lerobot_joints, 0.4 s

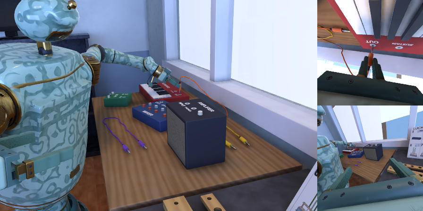R joints 14 31 58 136 -90 119 -64, 323 -298 262, 37 92 -14, 93 -37 0, 110. L joints 90 115 -96 83 -46 31 119, 383 750 104, 78 17 -60, -21 98 0, 13. Torso joints 194. Base. Camera 632 -658 471, -24 92 -32, 97 24 -5
{"right_j1.pos": 14.2, "right_j2.pos": 31.1, "right_j3.pos": 58.4, "right_j4.pos": 135.9, "right_j5.pos": -90.2, "right_j6.pos": 118.5, "right_j7.pos": -64.3, "right_grip.pos": 100, "left_j1.pos": 89.8, "left_j2.pos": 115.4, "left_j3.pos": -95.7, "left_j4.pos": 82.8, "left_j5.pos": -46.0, "left_j6.pos": 31.0, "left_j7.pos": 118.7, "left_grip.pos": 12, "t1.pos": 193.7, "forward.pos": 0.0, "left.pos": 0.0, "turn_left.pos": 0.0}

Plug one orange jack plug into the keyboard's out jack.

{"right_j1.pos": 14.3, "right_j2.pos": 31.2, "right_j3.pos": 58.5, "right_j4.pos": 136.0, "right_j5.pos": -90.2, "right_j6.pos": 118.5, "right_j7.pos": -64.1, "right_grip.pos": 100, "left_j1.pos": 90.9, "left_j2.pos": 115.3, "left_j3.pos": -96.6, "left_j4.pos": 82.7, "left_j5.pos": -46.3, "left_j6.pos": 30.9, "left_j7.pos": 118.8, "left_grip.pos": 0, "t1.pos": 193.0, "forward.pos": 0.0, "left.pos": 0.0, "turn_left.pos": 0.0}
